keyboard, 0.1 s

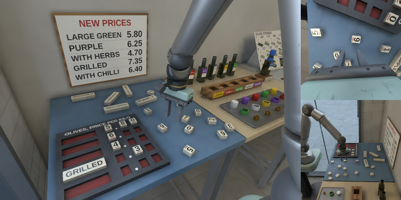R 93 354 493, 0 100 0, -77 0 64, 36. Base. Camera 413, 1 50 86, 100 -2 0

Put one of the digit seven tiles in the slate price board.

> d16 f2 w12 q2
